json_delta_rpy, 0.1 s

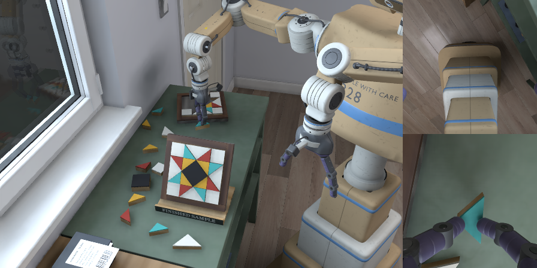R 207 -571 894, 0 0 -100, 38 93 0, 11, tips 0 -13 146, 0 15 147. L 347 -11 1073, 0 0 -100, 0 -100 0, 126, tips 0 75 146, 0 -74 147. Base. Camera 985 342 1730, -52 -61 -60, -75 66 -3

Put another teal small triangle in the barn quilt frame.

{"right": {"position": {"x": -19.2, "y": -14.4, "z": 5.6}, "rotation": {"roll": 0.0, "pitch": -0.1, "yaw": 3.3}, "grip": 0.00}, "left": {"position": {"x": -0.5, "y": 0.2, "z": 0.2}}}
